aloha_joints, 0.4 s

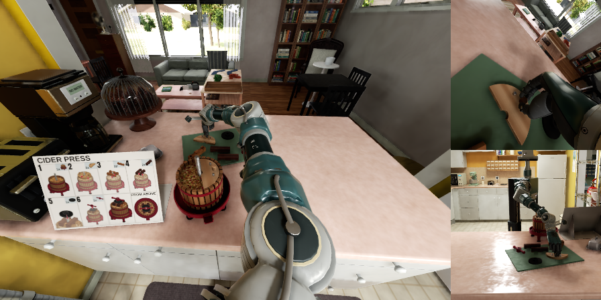R joints 89 64 -121 43 90 -37 38, 568 -686 42, -1 -1 -100, 67 -75 0, 9, tips 15 34 124, 24 57 125, 6 58 125, -10 40 64, -22 39 57. Torso joints 767. Base. Head -61 41. Camera 95 -80 589, 37 -65 -67, -87 -49 0
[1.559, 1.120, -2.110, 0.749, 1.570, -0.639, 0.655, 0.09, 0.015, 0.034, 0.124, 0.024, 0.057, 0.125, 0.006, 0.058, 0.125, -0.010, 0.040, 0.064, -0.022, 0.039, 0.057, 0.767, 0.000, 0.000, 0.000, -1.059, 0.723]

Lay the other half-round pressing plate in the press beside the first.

[1.651, 1.157, -2.097, 0.806, 1.508, -0.716, 0.661, 0.00, 0.016, 0.042, 0.122, 0.023, 0.053, 0.124, 0.006, 0.053, 0.124, -0.010, 0.040, 0.059, -0.021, 0.040, 0.054, 0.767, 0.000, 0.000, 0.000, -1.058, 0.723]
